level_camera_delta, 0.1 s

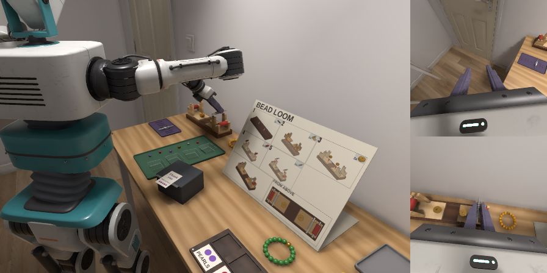R 58 460 1129, 54 76 35, 54 0 -84, 11. L -641 272 1204, 24 71 66, 94 0 -34, 46. Camera 586, -1 47 88, 100 2 0

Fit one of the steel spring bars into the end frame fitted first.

R499502499500500500489 L500500500
